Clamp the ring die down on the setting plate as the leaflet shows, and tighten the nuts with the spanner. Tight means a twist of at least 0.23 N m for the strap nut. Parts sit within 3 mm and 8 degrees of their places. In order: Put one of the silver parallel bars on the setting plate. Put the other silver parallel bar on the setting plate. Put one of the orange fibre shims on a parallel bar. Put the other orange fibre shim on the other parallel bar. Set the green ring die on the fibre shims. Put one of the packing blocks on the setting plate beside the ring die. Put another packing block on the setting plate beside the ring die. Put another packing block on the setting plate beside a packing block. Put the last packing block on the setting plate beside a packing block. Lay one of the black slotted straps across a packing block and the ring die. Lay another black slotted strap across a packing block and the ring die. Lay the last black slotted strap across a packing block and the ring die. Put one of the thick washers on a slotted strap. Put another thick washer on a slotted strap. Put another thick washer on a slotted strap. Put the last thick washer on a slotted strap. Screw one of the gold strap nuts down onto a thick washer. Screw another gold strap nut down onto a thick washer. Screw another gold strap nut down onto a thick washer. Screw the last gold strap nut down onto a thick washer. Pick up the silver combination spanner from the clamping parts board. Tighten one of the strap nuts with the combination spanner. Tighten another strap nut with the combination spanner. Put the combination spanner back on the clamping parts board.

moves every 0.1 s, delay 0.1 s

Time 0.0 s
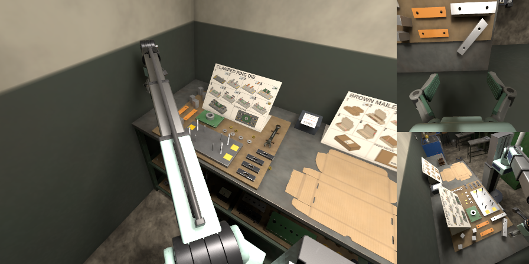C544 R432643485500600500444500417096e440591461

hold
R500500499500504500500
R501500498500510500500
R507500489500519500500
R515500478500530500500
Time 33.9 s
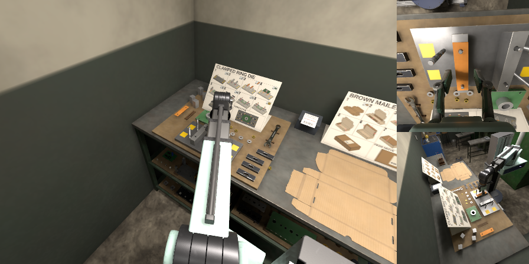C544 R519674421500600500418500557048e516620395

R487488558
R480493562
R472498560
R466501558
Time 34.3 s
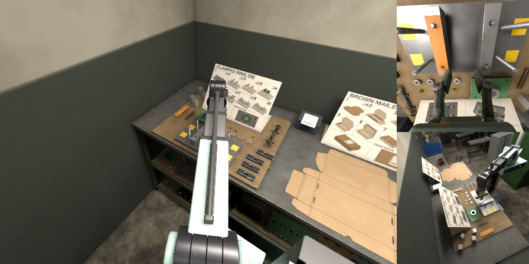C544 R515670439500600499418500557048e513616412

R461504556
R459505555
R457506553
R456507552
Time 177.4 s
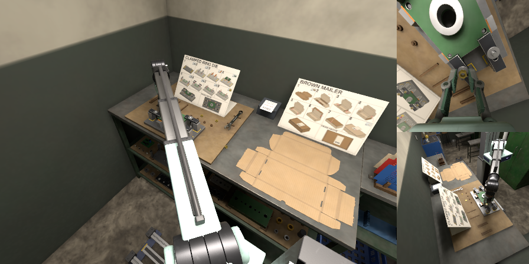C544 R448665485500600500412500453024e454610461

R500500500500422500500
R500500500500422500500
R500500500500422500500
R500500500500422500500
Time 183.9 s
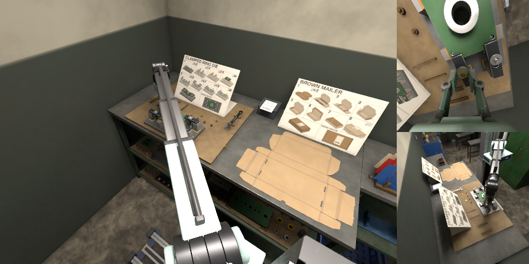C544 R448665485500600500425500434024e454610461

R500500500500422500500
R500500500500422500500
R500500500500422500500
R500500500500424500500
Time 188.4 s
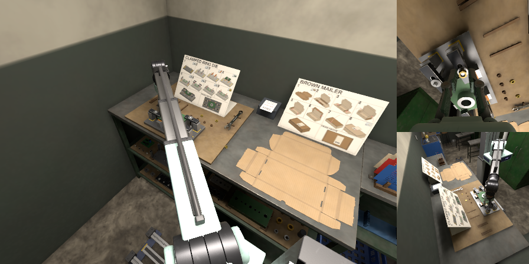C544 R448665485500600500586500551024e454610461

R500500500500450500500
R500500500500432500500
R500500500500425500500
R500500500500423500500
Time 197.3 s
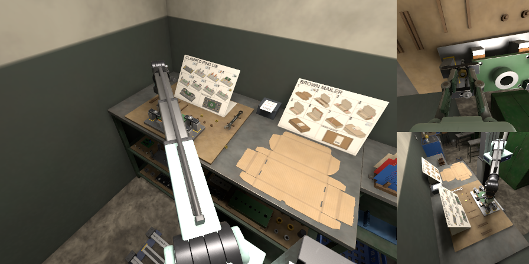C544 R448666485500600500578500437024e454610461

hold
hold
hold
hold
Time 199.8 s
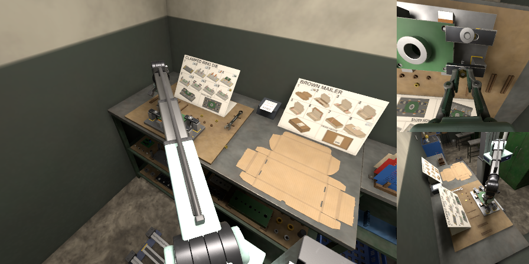C544 R447666485500600500417500555016e454611461

R500500499500578500500
R500500499500578500500
R500500499500578500500
R500500499500578500500
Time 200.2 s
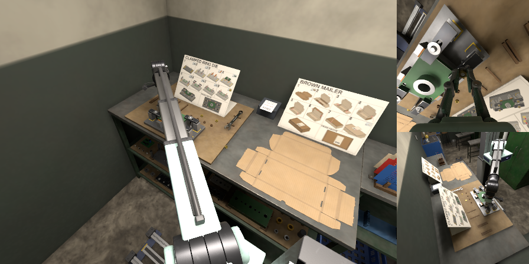C544 R448666485500600500491500600016e454611461

R500500500500576500500
R500500500500567500500
R500500500500555500500
R500500500500539500500
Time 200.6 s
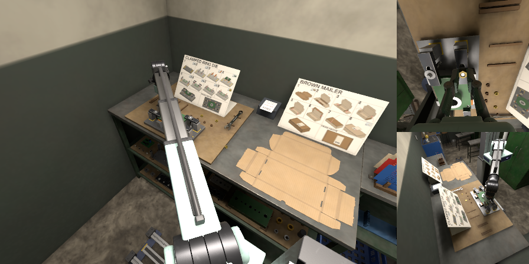C544 R448666486500600500568500574016e454611462

R500500500500525500510
R500500500500513500508
hold
hold
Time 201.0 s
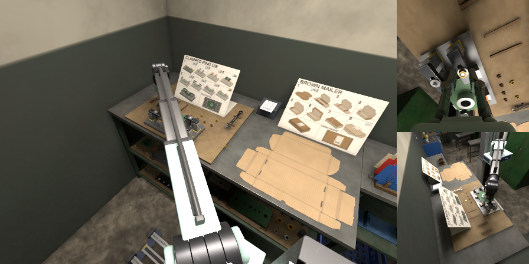C544 R448666486500600500586500551026e454611462

hold
hold
R500500500500475500500
R500500500500450500500
R500500500500431500500
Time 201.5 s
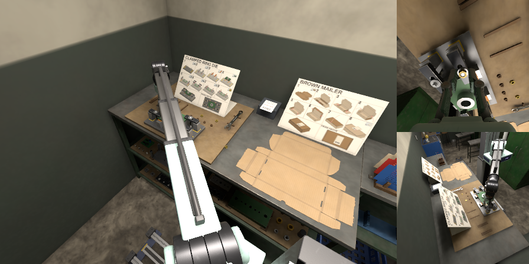C544 R448666486500600500583500556024e454611462

R500500500500425500500
R500500500500423500500
R500500500500423500500
R500500500500422501500
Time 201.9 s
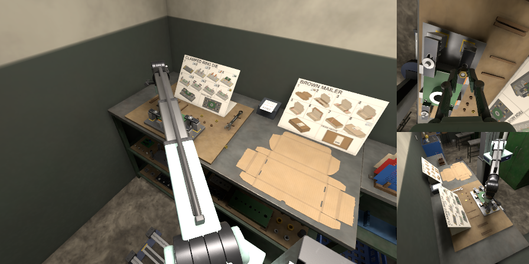C544 R448666486500600500517500599024e454611462

R500500500500422501500
R500500500500422500500
R500500500500422500500
R500500500500422500500
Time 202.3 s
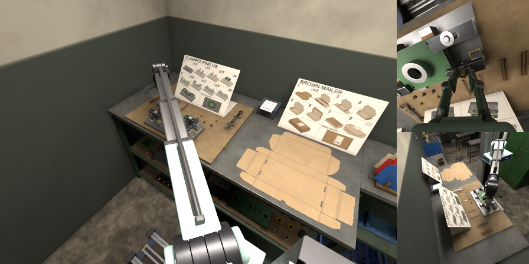C544 R448666485500600500434500575024e454611461

R500500500500422500500
R500500500500422500500
R500500500500423500500
R500500500500423500500
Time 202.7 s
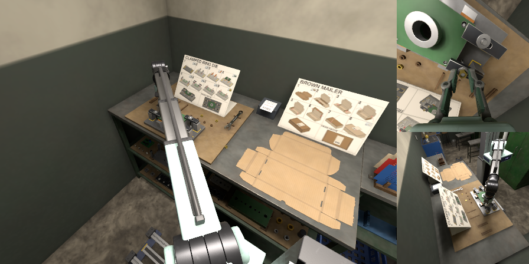C544 R448666485500600500400500495024e454611461

R500500500500422500500
R500500500500422500500
R500500500500422500500
R500500500500422500500
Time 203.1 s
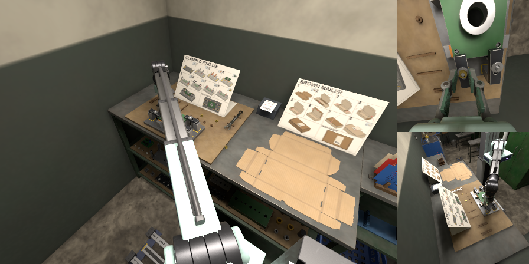C544 R448666485500600500441500419024e454611462

R500500500500422500500
R500500500500422500500
R500500500500424500500
R500500500500433500500
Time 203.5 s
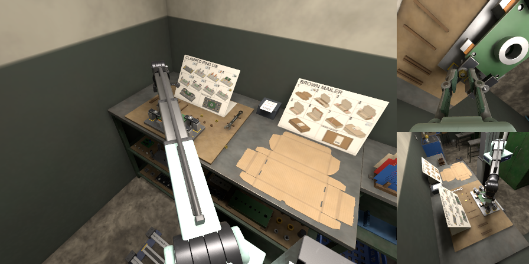C544 R448666486500600500526500404024e454611462

R500500500500445500500
R500500500500462500500
R500500500500475500487
hold
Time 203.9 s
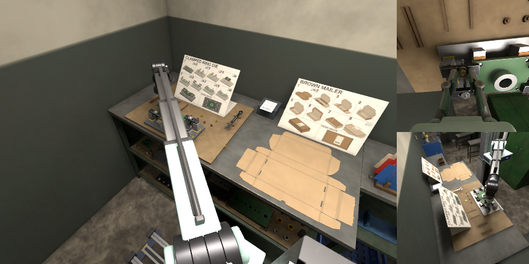C544 R448666486500600500581500441024e454611462

hold
hold
hold
R500500500500500500494
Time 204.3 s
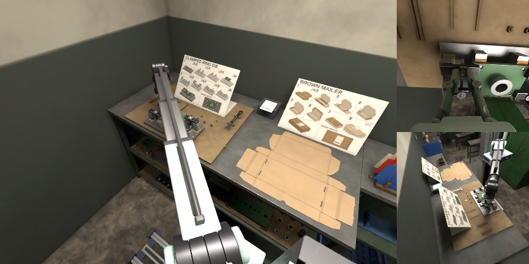C544 R447666486500600500587500450016e454611462

hold
hold
R500500500500524500500
R500500500500548500500
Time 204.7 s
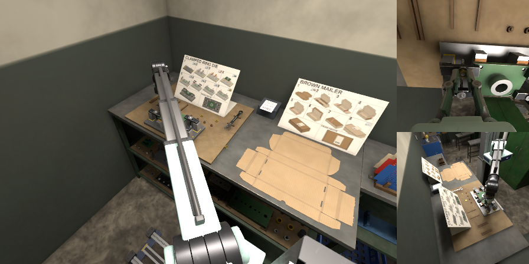C544 R447666486500600500586500450016e454611462

R500500500500567500500
R500500500500573500500
R500500500500576500500
R500500500500576500500
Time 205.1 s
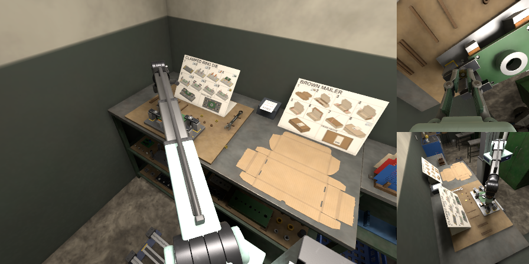C544 R447666486500600500531500405016e454611462

R500500500500576500500
R500500499500576500500
R500500499500576500500
R500500499500577500500
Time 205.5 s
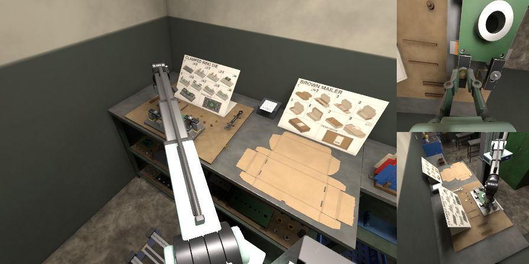C544 R447666486500600500447500415016e454611461

R500500499500577500500
R500500499500577500500
R500500499500576500500
R500500499499576500500
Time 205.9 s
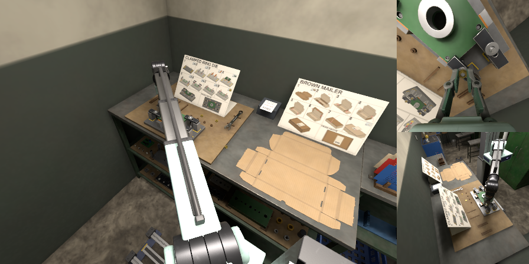C544 R447666485500600500401500487016e454611461

R500500499499576500500
R500500499499576500500
R500500499500576500500
R500500499500576500500
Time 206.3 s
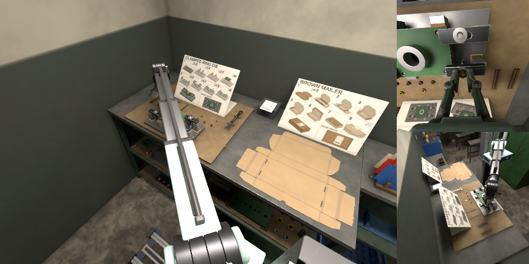C544 R447666485500600500426500568016e454611461

R500500499500577500500
R500500499500574500500
R500500499500560500500
R500500500500545500500
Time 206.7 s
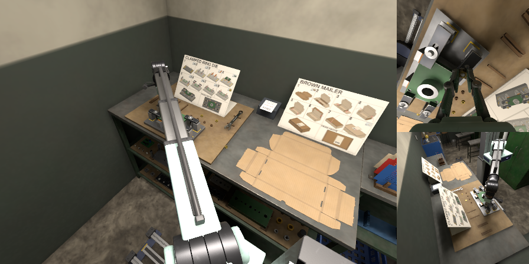C544 R448666485500600500503500600016e454611461

R500500500500533500500
R500500500500496500500
hold
hold
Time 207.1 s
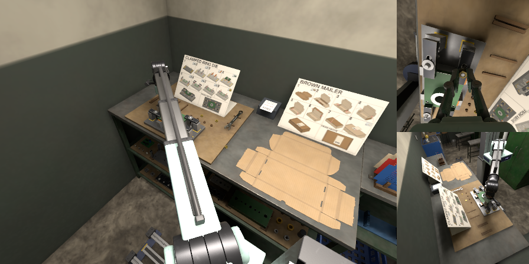C544 R448666485500600500527500596016e454611461

R500500500500495500500
hold
R500500500500500500510
hold
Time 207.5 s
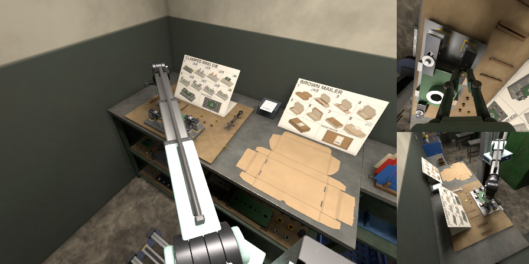C544 R448666486500600500520500598016e454611461

hold
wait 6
R500499500
hold
hold
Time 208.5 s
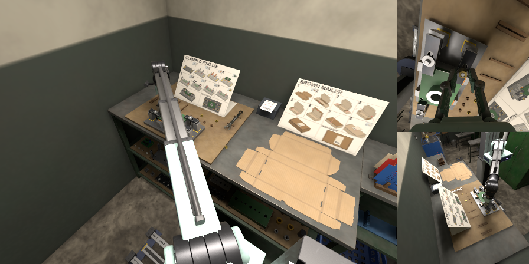C544 R448666486500600500520500598026e454611461

hold
R501493500500496500500
R504487500500492500507
R518487500500481500500
R534493501500472500500
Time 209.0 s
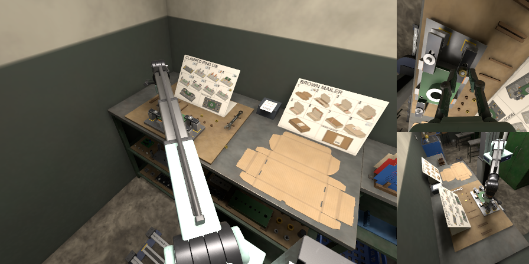C544 R448664485500600500516500599026e454609461

R550504502500469500500
R559513503500470500500
R564519503500470500500
R565522503500469500500
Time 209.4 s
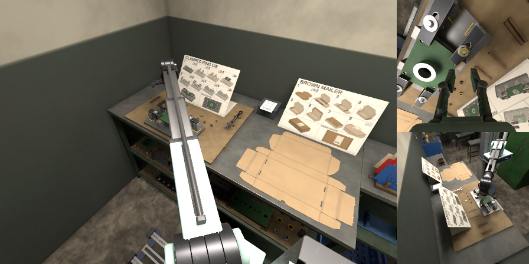C544 R462664486500600500484500599033e467609461

R565523503500467500500
R565524503500467499500
R565525503500469499500
R563524503500472499500
